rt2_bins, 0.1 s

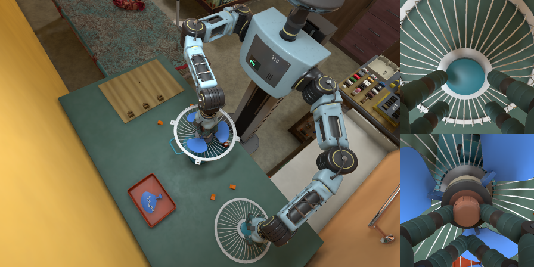R 475 61 244, 0 1 -100, -9 100 1, 19, tips 18 -18 130, 19 17 131, -19 4 130, -19 -5 130. L 534 493 103, 0 0 -100, 72 70 0, 38, tips 19 27 131, 19 -27 131, -19 -27 131, -19 27 131. Base. Camera 776 299 971, -34 -28 -89, -79 60 11

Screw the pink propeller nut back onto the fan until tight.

0 127 127 128 128 128 105 246 128 128 128 128 128 128 128 128 128 128 128 128 128 128 128 128 128 128 167 128 128 128 128 128 128 128 128 128 128 128 128 128 128 128
